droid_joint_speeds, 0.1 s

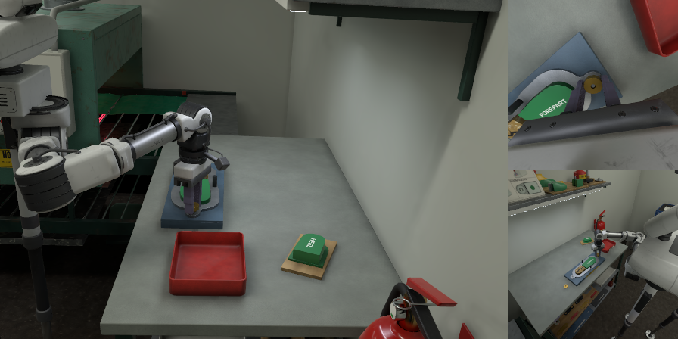R joints 75 96 -76 124 103 -99 -107, 613 -85 49, -1 0 -100, -37 -93 0, 31. Torso joints 526. Base. Camera 686 -1203 607, 6 92 -38, 100 -4 5

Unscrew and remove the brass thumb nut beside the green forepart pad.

[0.02, 0.09, -0.05, -0.01, 0.04, 0.08, -1.97, 0.87, -0.004, 0.000, 0.000, 0.00]
